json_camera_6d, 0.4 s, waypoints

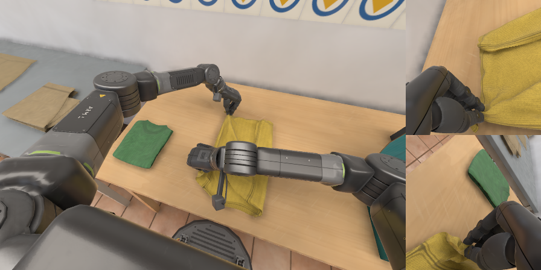R -3 111 545, 9 38 92, -94 -28 21, 0, tips 13 41 124, 21 52 126, 1 50 126, -13 47 122, -27 49 109. L 124 -106 726, 2 59 81, -99 13 -7, 0, tips 15 -40 126, 22 -51 126, 3 -48 125, -13 -47 122, -28 -49 109. Base. Head 18 51. Camera 566, -1 -59 -80
{"right": {"position": [-0.003, 0.111, 0.545], "rotation": [-0.335, 0.882, -0.331, -0.937, -0.277, 0.211], "gripper": 0.000, "thumb": [0.013, 0.041, 0.124], "index": [0.021, 0.052, 0.126], "middle": [0.001, 0.050, 0.126], "ring": [-0.013, 0.047, 0.122], "little": [-0.027, 0.049, 0.109]}, "left": {"position": [0.124, -0.106, 0.726], "rotation": [0.146, 0.797, -0.587, -0.989, 0.128, -0.072], "gripper": 0.000, "thumb": [0.015, -0.040, 0.126], "index": [0.022, -0.051, 0.126], "middle": [0.003, -0.048, 0.125], "ring": [-0.013, -0.047, 0.122], "little": [-0.028, -0.049, 0.109]}, "base": [0.000, 0.000, 0.000], "head": [0.322, 0.888]}

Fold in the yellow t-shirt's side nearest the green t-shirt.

{"right": {"position": [0.036, 0.123, 0.537], "rotation": [-0.319, 0.926, -0.202, -0.937, -0.277, 0.211], "gripper": 0.000, "thumb": [0.019, 0.073, 0.108], "index": [0.020, 0.033, 0.117], "middle": [0.005, 0.039, 0.120], "ring": [-0.013, 0.047, 0.122], "little": [-0.027, 0.049, 0.109]}, "left": {"position": [0.136, -0.106, 0.724], "rotation": [0.154, 0.787, -0.597, -0.988, 0.128, -0.086], "gripper": 0.000, "thumb": [0.019, -0.075, 0.108], "index": [0.018, -0.031, 0.117], "middle": [0.005, -0.040, 0.121], "ring": [-0.013, -0.047, 0.122], "little": [-0.028, -0.049, 0.109]}, "base": [0.000, 0.000, 0.000], "head": [0.322, 0.888]}
